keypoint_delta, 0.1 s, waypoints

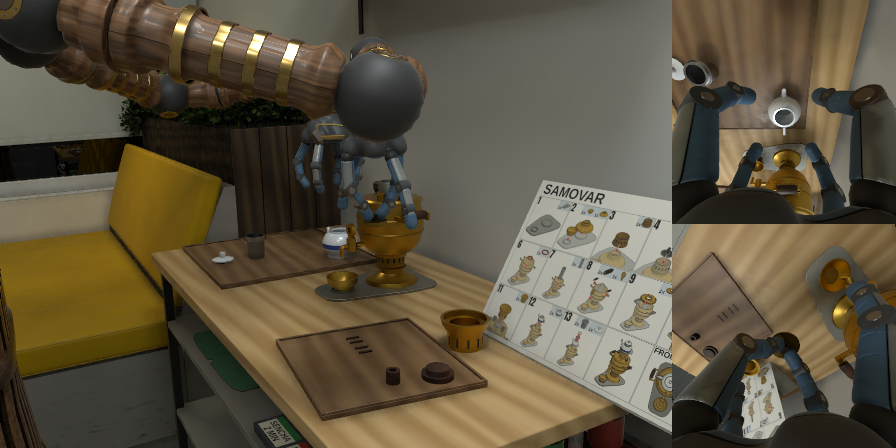R 65 241 1175, -1 100 -1, 86 1 51, 8, tips 0 -13 178, 116 0 177, 0 14 178, -115 0 177. L -28 253 1639, 0 100 0, 34 0 94, 110, tips 0 65 179, 65 0 179, 0 -65 179, -65 0 179. Base. Camera 451, -1 22 98, 100 4 0

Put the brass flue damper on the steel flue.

R521460581505500508491500500t500514492i500500500m500480488r499500499 L500500500498500496503500504t500500500i500500500m500500500r500500500 B499499500
